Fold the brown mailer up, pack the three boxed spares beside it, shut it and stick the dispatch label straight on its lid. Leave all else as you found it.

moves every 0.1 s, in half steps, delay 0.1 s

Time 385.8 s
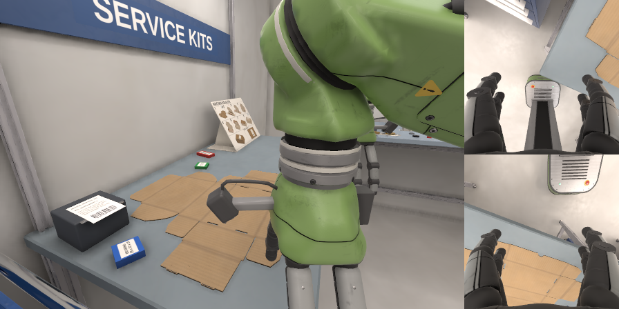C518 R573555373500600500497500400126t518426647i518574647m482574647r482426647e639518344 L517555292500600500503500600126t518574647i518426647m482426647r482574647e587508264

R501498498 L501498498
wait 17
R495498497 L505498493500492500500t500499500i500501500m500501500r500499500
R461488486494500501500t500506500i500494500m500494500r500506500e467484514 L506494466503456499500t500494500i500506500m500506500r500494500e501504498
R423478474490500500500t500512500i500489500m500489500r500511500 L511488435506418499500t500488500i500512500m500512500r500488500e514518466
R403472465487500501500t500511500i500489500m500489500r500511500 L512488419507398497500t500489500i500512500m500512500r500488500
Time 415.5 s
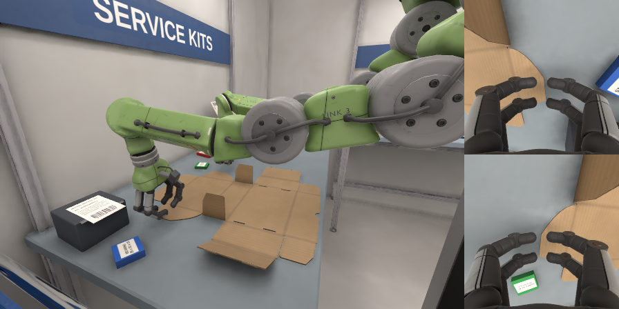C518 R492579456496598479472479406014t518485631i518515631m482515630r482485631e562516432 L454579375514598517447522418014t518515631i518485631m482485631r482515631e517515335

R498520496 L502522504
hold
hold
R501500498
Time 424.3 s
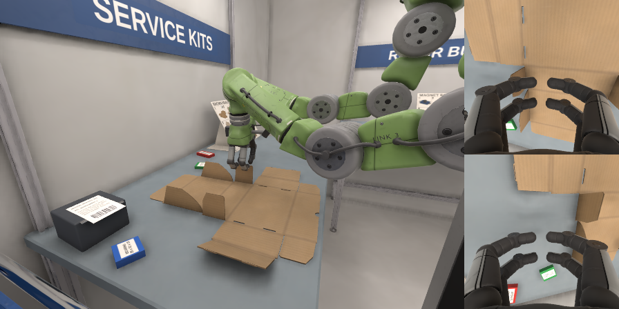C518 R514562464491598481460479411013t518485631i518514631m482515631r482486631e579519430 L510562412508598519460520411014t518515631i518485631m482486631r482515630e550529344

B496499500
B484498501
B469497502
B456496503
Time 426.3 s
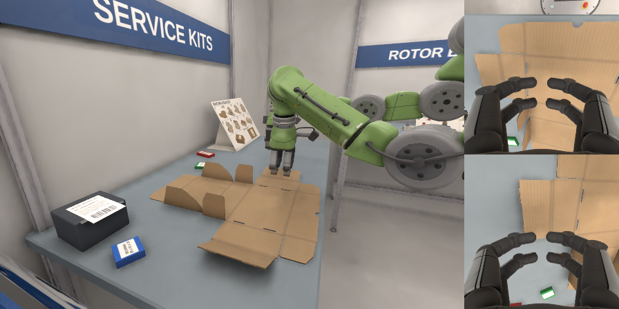C518 R542562452492598481461479410013t518485631i518514631m482515631r482486631e608519420 L538562400508598519461520410014t518515631i518485631m482486631r482515630e580529333

R551580513488502507500 L541560574496502502500
R540572513492502504500 L540560573498502503500
R524566504496502502500 L529566556
R507554497 L517570531
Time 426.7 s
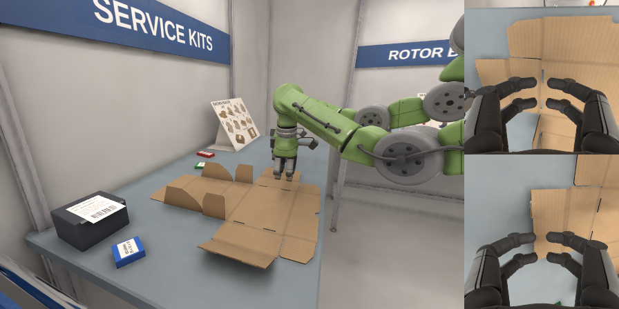C518 R551577454488596474461472412013t518485631i518514631m482515631r482486631e615528420 L545574414508598516460517410014t518515631i518485631m482486631r482515630e582531341

R498530489 L508560510502500501500
R496508485 L503542499
R497498486500500500500 L501520498
R500496490 Lr500500501
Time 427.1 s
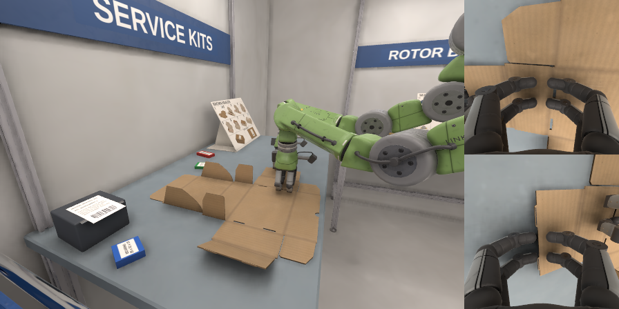C518 R551585453488596474461471413013t518485631i518514631m482515631r482485631e616532419 L547586419507599515460517410013t518514630i518485631m482486631r482514630e583533343

R498490492496500502500r500501499
R497482493493500503500t500501500 L502508497
R495474489492500504500r500502499 Lt501501502r500501502
R495466487492500504500
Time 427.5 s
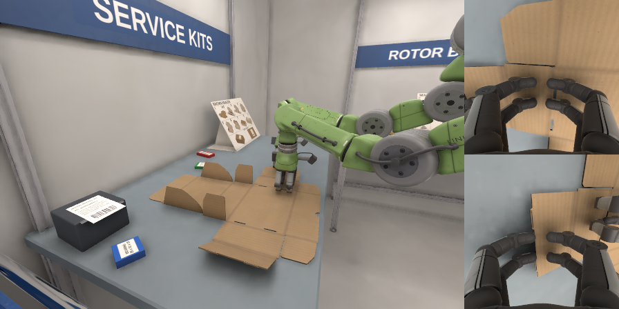C518 R551583452487595471461468414014t518484631i518514631m482515631r482484631e616531419 L547586419507599516460517410013t518514629i518485631m482486631r482514629e582533343

R493460478491500503500
R489458473491500503500t500502499 Lt500501503
R486462467488498504500t500503499r500503499 Lr500502503
R484468463487500505500
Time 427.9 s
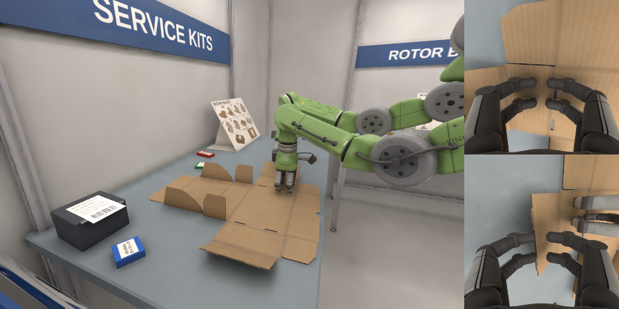C518 R549575449484593466462462416014t518484631i518514631m482515631r482484631e616529419 L547586419507599516460517410013t519514630i518485631m482486631r482514630e583533343

R484476463487500505500 Lt500502503
R486484467489500505500
R493492478
hold
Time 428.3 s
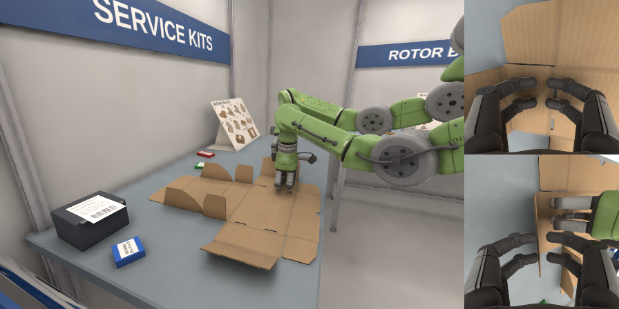C518 R546570442481589458463454419012t518487630i518514631m482515631r482487630e615528419 L547586419507599516460517410013t519514630i518485631m482486631r482514630e583533343

R499498497
Rt500500501r500500501 Lt500503503r500503502
R502500501
R509502518507498497500r500499501
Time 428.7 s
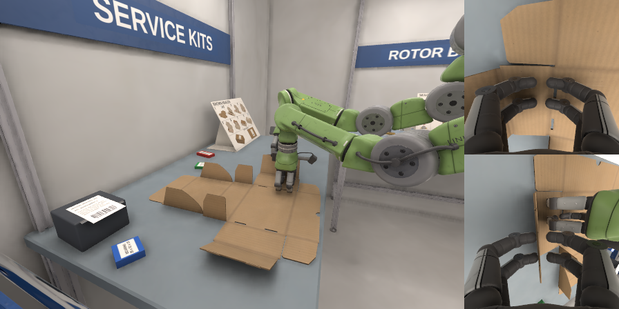C518 R546569441480588457464453419012t518486631i518514631m482515631r482486630e615528419 L547586419507599516460517410013t519514630i518485631m482486631r482514631e583533343

R516506537514496493500 Lt499503503
R522506546521498490500t501500500 L502502497
R528504541524500490500 L501492491
R544496506527500489500t500500499 L498470467504498498500t500503502
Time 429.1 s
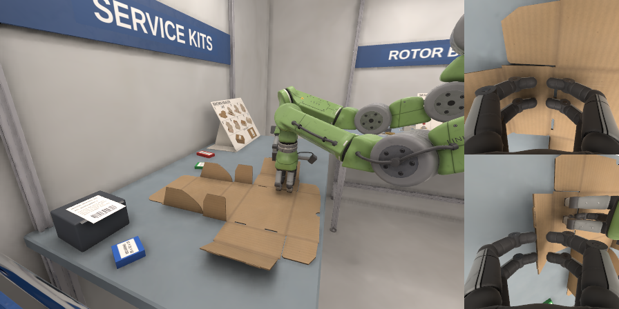C518 R549571450486593467463464414013t519486631i518514631m482515631r482485631e615527420 L547586419507599516460517410014t518515632i518485631m482486631r482515631e583533343

R560486466525500488500 L496448439507496497500r500500499
R565488430517498492500 L495454412506498499500t501499498r500498499
R559502414507500497500e561512435 L489474398t500498498e506514466
R546522415501508498500 L484490395t500498498r500499499
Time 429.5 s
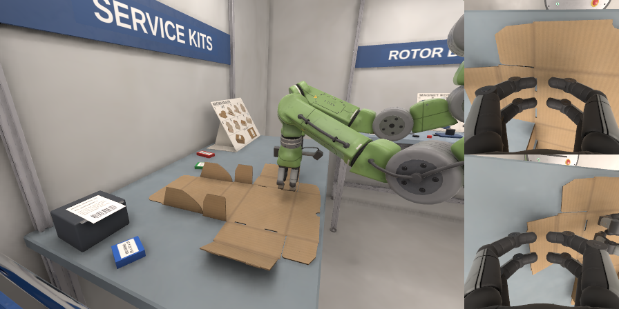C518 R561570442491598482461480410013t519486630i518514631m482515631r482485631e624529410 L546578405507598519461521410015t518516632i518485631m482486631r482515631e585536334

R533538423498514499500 L481498397
R520552436497520501500 L481502397
R510556446497522501500 L481500397
R506548463497516501500 L482498396
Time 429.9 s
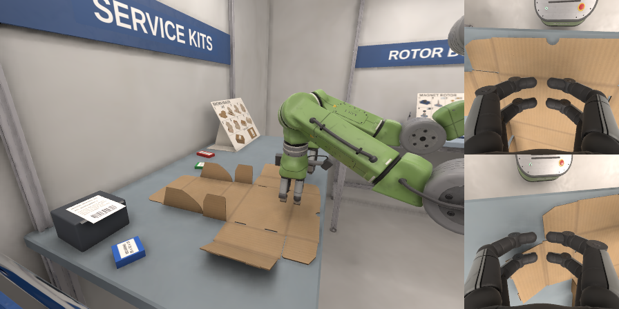C518 R567579427488598483451479415013t519486630i518514631m482515631r482485631e636536398 L542577384508598520461521410014t518515631i518485631m482486631r482515631e588540321

R504534481 L483498394498500499500
R503518492 L483500394
L482500396
L477506399497494501500
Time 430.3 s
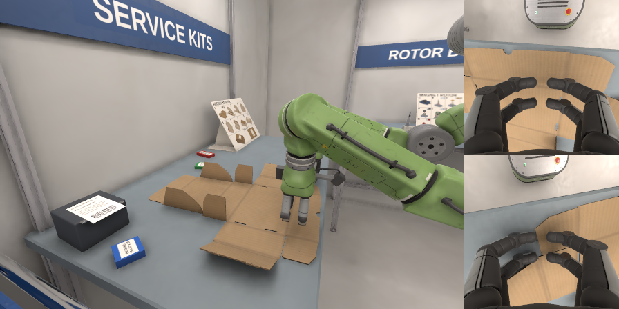C518 R568585424488598482447478418013t519486630i518514631m482515631r482485631e640541396 L538576361508598520461522410014t518515631i518485631m482486631r482515631e594541310

L474512403497488501500
Re499502502 L470522412498480499500e516496477
L471530425500474500500
L479532452499482502500
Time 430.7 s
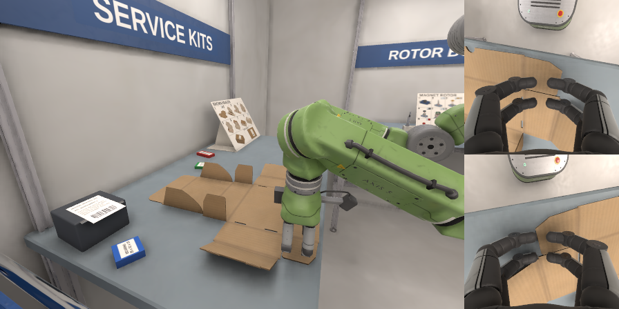C518 R568585424488598482447478418013t519486630i518514631m482515631r482485631e640541396 L532580342506598521472522407014t518515631i518485631m482486631r482515631e598541304

L492530480
L499518494
hold
hold
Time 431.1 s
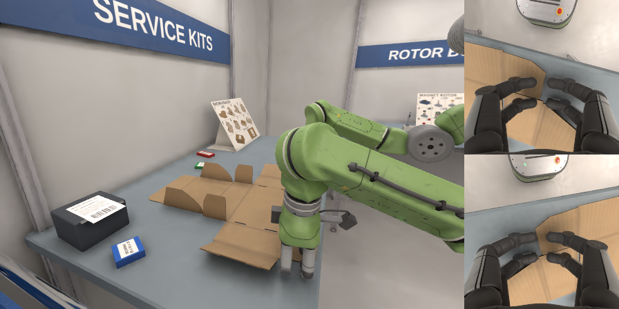C518 R568585424488598482447478418013t519486630i518514631m482515631r482485631e640541396 L530585338504598521476521405014t518515631i518485631m482486631r482515631e599543302

hold
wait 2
R500502500
hold
hold
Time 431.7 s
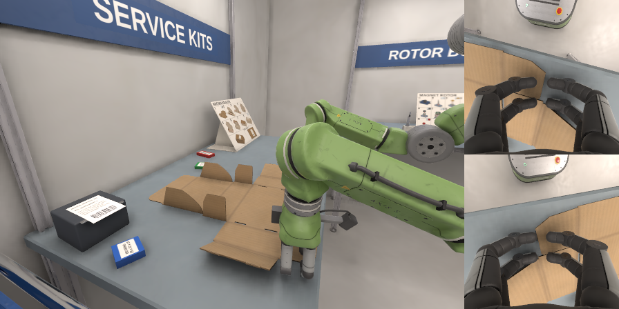C518 R568585424488598482447478418013t519486630i518514631m482515631r482485631e639541396 L530585338504598521476521405014t518515631i518485631m482486631r482515631e599543302

hold
R501506498 L503508502
R502512497 L505514503
R500508493501500498500 L505510506
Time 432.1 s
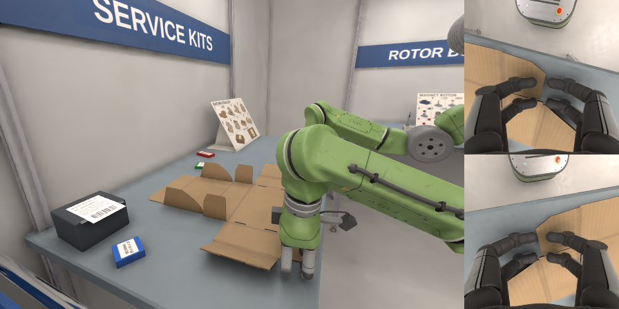C518 R568586424488598482447478418013t519486630i518514631m482515631r482486631e639541396 L531586338504598521476521405014t518515631i518485631m482486631r482515631e599543302

R500504490r500499500 L506504509
R498502489t500499501 L506502509
R498502492497500501500 L507502507502500497500
R500494493487498501500 L507494505510500490500
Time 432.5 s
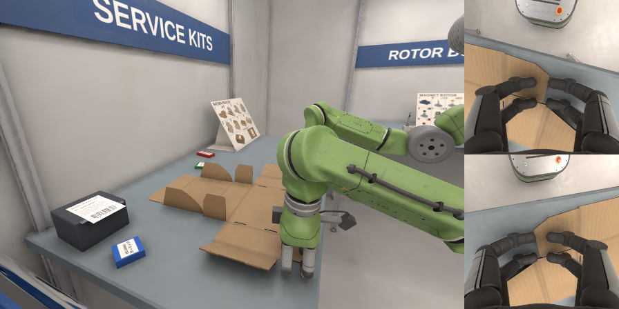C518 R567586423488598483447480418015t518484631i518514631m482515631r482485630e639541395 L531586339504598520476521405015t518516630i518485631m482486631r482515630e599543302

R502486494475496498500 L505486503515502481500
R499482494468494490500t500504499 L504482505515506471500t501496499
R497480493470492484500 L503480507509510465500t501495498
R498484492477490484500t500506497 L504484508505512472500t500494498
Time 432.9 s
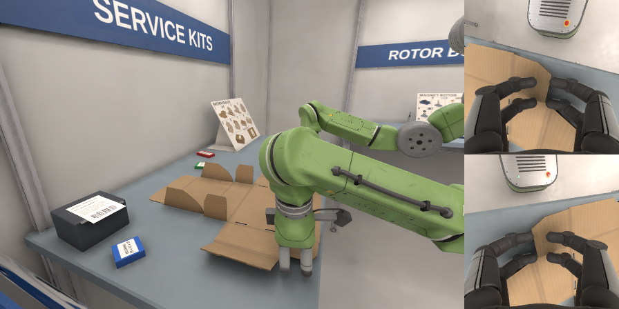C518 R567584422494594466449468420017t518481633i518514631m482515631r482485631e635539399 L532584340520594528477532408017t519519632i518485631m482486631r482515630e594541303

R500486490485488487500t500507497 L505486506501512481500t500493497
R500488490491488489500t500508497 L508488506499510487500t500492497
R501488488494488491500t500508497 L510486507498510489500t500492497
R500486486496490495500r500501500 L509486508498508492500
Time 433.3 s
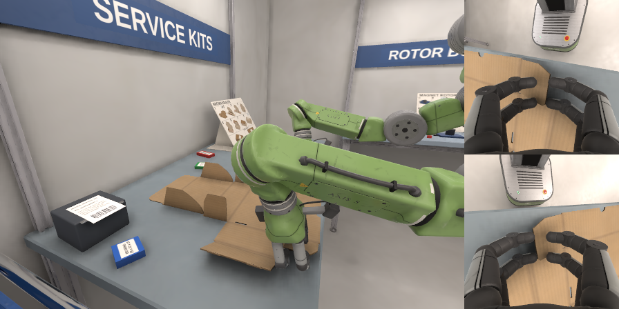C518 R567581421506590458453465419015t518483631i518514631m482515631r482485631e628531404 L533581341535590525474535410015t519516631i518485631m482486631r482515630e586533305

R500486486498494499500t500507497 L509486511498506499500
R497486486502496501500 L509484511499506502500
R497486486504496501500 L508486510498504503500
Rm500499500 L505492506
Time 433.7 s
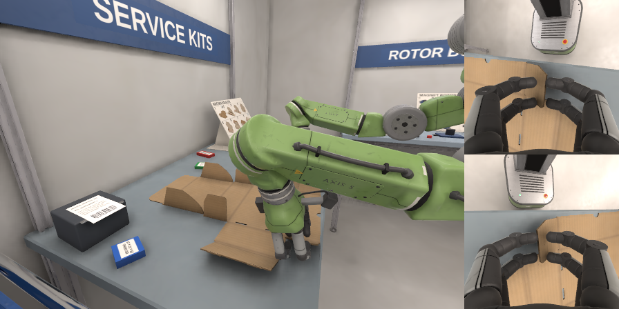C518 R567578419509590458457466416010t518488629i518514631m482515631r482486630e626527404 L534578342537590522469534411011t519512630i518485631m482485631r482515630e584528307

Rt500501501 L505496503
Rt500499501 Lt499499500
Rt500499502 Lt499500500
Rt500498502 Lt499501501
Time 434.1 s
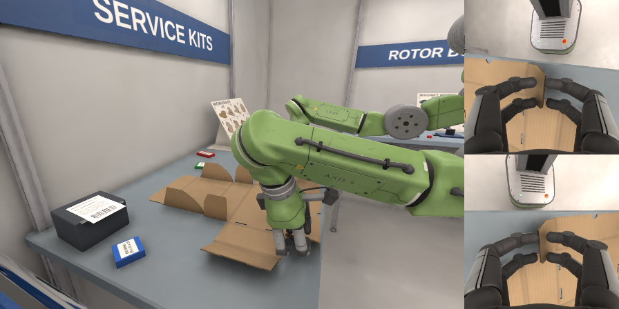C518 R567577418510591459457467416010t518489629i518514631m482515631r482486630e626526404 L534577343537591521469533411010t518511629i518485631m482485631r482515630e584527307

Rt500498502 Lt500501501
R502500497t500498502 Lt500501501
Lt500501501
Lt500501501
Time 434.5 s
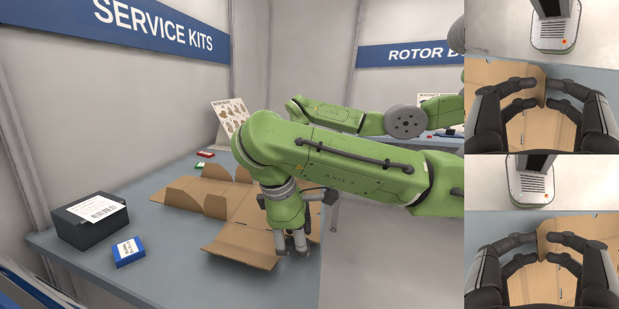C518 R567577418510591459457467416013t518486630i518514631m482514631r482486630e626526404 L534577343537591521469533411012t518513630i518485631m482485631r482515630e585527307

Rt500500501 Lt500501501
hold
hold
R495486482503498502500 L509484516499504504500
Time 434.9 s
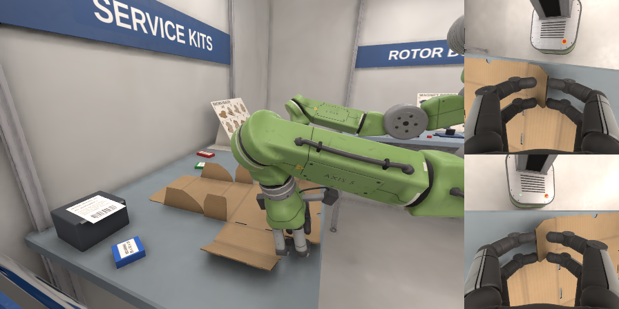C518 R567577418510591459457467416014t518485631i518514631m482514631r482486631e626526404 L534577343537591521469533411014t518515631i518485631m482485631r482515630e585527307

R489472466509496504500 L517470531498506511500t501500501e517484507
R485468451511494505500t500501500 L524468543497506512500t501499501
R481474443510496507500 L526474551498504513500
R476484443509500511500 L528484555501498513500e524500507
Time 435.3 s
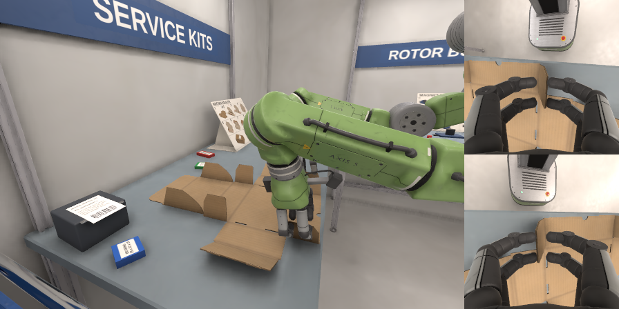C518 R564572411508593465461471413013t518485631i518514631m482514631r482485631e627525401 L537572349531593518463529412014t519515631i518485631m482485631r482515630e587525308

R476492443508506513500e506520487 L527492557505494513500t500499500e528508502
R477506445505508518500e527510478 L525506556511492515500r500499500e514512500
R479520449501508523500 L524518550515492517500t500500499
R482530452503504521500 L523530545512496518500
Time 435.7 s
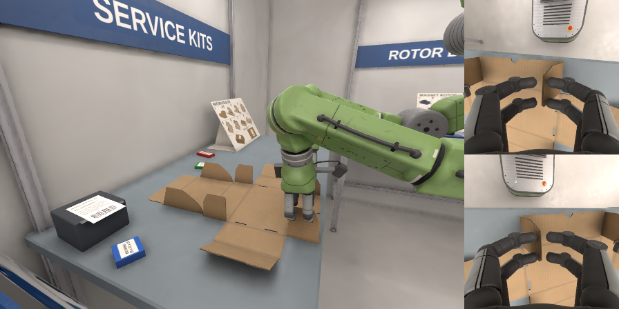C518 R558572400497596471461472412013t518486631i518514631m482514631r482485631e630529396 L542572362520595523464529411013t519514631i518485631m482485631r482516631e593527309

R486538457507502514500 L522538539506498516500
R491546474512500503500 L513546523495500511500
R496550492515500496500 L504550508487500508500r500499500
R500540500512500496500 L498540499489500505500
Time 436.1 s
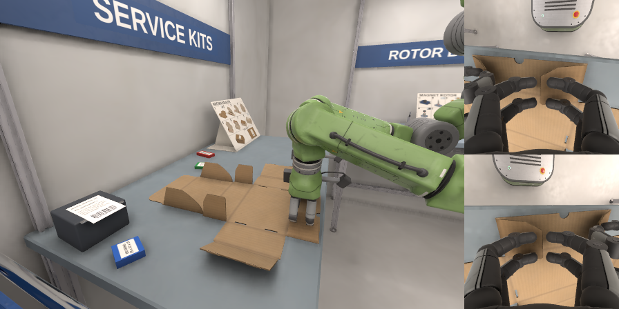C518 R555581393491597477462475411013t518486631i518514631m482514631r482486631e635536392 L545581369510597523462525411013t519514630i518485631m482485631r482514630e598534308

R503524502t500499500 L501524496
R504512501t500499500 L503512495499500502500
R504504501t500498501r500498501 L502504497
R504468501t500497502r500498502 L502468497t499502502r500502502
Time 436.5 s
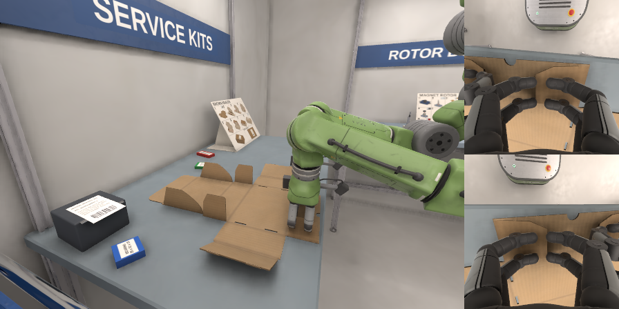C518 R555584393491598481461480410011t518487629i518514631m482514631r482487629e635537392 L544585368508598519461521410012t519513629i518485631m482485631r482512629e598535308

R505426503r500497502 L500426493r500503502e491492506
R508406520t500499501r500499501e493480503 L490406479t500501501e487478505
R508412537 L477412470
R490438554t500501500 L459440479
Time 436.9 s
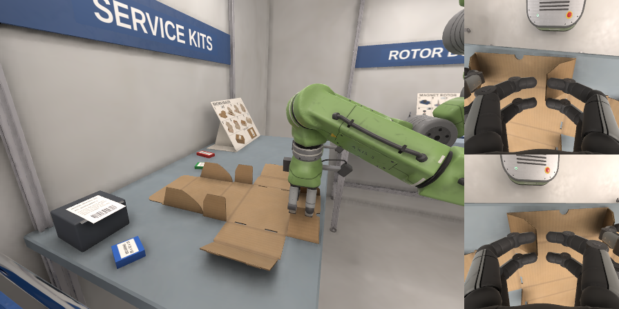C518 R556570396491598481461479410014t518485631i518514631m482514631r482485631e634534392 L542570365508598519462521410014t518515631i518485631m482485631r482515631e597533309

R468464565 L442472499
R439484565 L435498535497500501500
R423494556 L441518566493500503500
R436498544505500503500 L455538581479500510500
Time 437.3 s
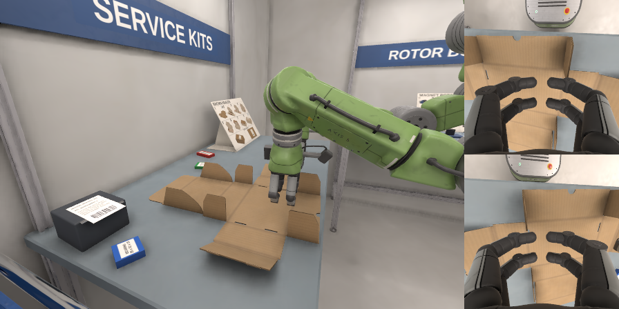C518 R547564409492598481461479410013t518486631i518514631m482514631r482485631e623527398 L530566368508598518462520410014t519515631i518485631m482485631r482515631e587527314

R469498527509500508500 L473548576466500518500
R528500502514502515500 L493530549475500515500
R578500481521502522500 L506506516492500509500
R603498466525502524500
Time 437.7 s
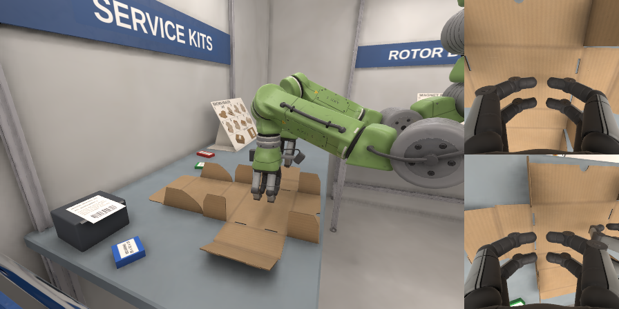C518 R544564414485598488462483409013t518486631i518514631m482514631r482485631e620528399 L524574381501600500461500408014t519515631i518485631m482485631r482515631e579525328

R599498466521502522500
R561502478514500512500
R519502494505500503500
hold
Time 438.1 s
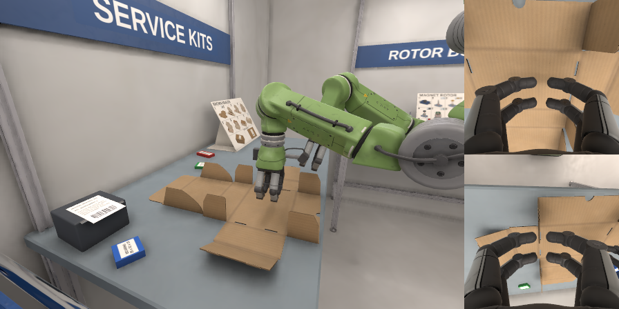C518 R561564409472596501463490407013t518486631i518514631m482514631r482485631e644536391 L525573380500600500461500408014t519515631i518485631m482485631r482515631e579525328

hold
hold
hold
R506498495 L505496496
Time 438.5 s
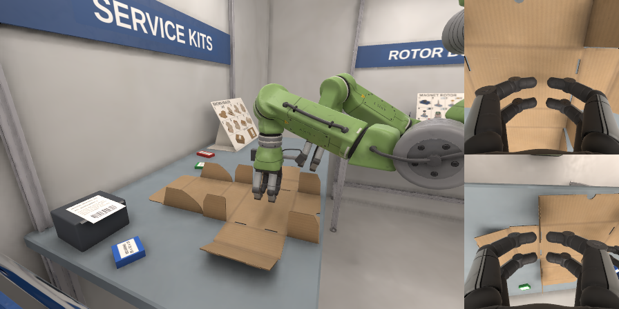C518 R560564409472596501463490408013t518486631i518514631m482514631r482485631e645536390 L525573381500600500461500408014t519515631i518485631m482485631r482515631e579525328

R506498495 L505496496
hold
R501498498 L501500498
hold
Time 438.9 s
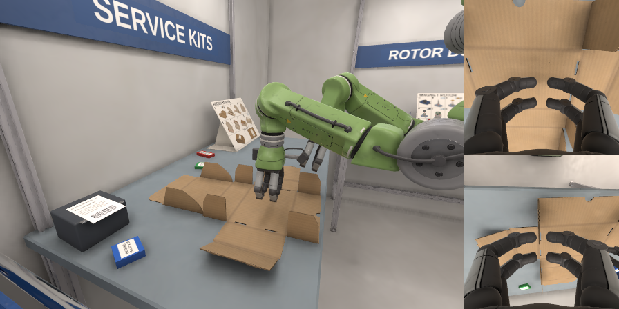C518 R561564409472596501463490408013t518486631i518514631m482514631r482485631e645536390 L525573381500600500461500408014t519515631i518485631m482485631r482515631e580525328

hold
hold
Lt500506506i500493506m500493506r500506506
Lt500521514i500475515m500475515r500524515
Lt500543517i500460517m500460517r500540517
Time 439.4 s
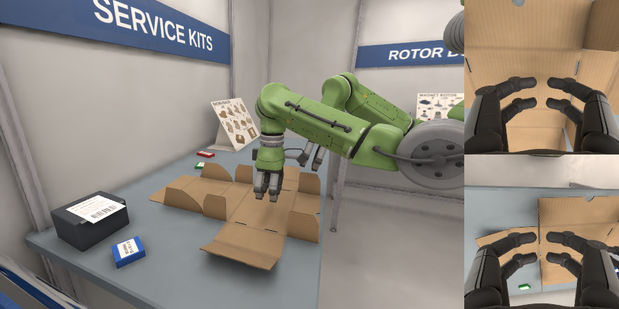C518 R561564409472596501463490408013t518486631i518514631m482514631r482485631e645536390 L525573381500600500461500408016t519516632i518484632m482484632r482516632e580525328

Lt500549510i500454510m500453510r500547510
Lt500534502i500467502r500533502
Lt500519497i500478498m500479497r500521497
Li500490498
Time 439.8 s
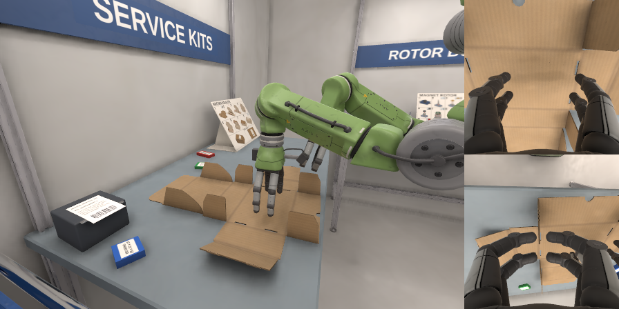C518 R560564409472596501463490408013t518486631i518514631m482514631r482485631e645536390 L525573381500600500461500408115t519567649i518436649m482436649r482564649e580525328

hold
Rm500501500
Rt500493506i500507506m500507506r500494506 Lr500501500
Rt500475516i500525516m500525516r500476516 Lm500499500
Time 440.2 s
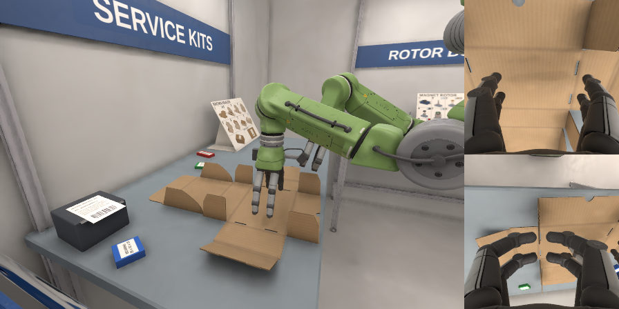C518 R561564409472596501463490408013t518486631i518514631m482514631r482485631e645536390 L525573381500600500461500408126t519574647i518426647m482427646r482573647e580525328

Rt500458517i500540517m500540517r500460517
Rt500454510i500547510m500547510r500453510
Rt500466501i500533502
Rt500481497i500522497m500522497r500479497
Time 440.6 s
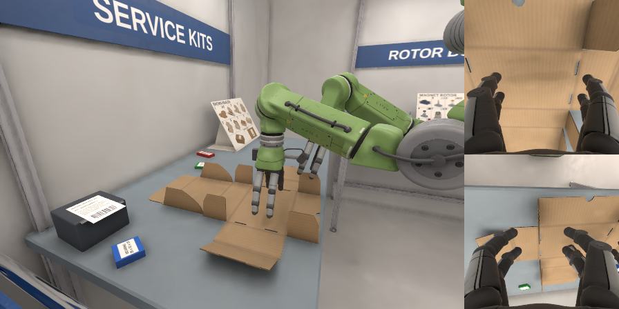C518 R560564409472596501463490408091t519445649i518552649m482552649r482447650e645536390 L525573381500600500461500408126t519575647i518426647m482426646r482574647e580525328

Rt500492498
hold
hold
Rt500501500i500499500m500499500 L501500498t500499500m500501500
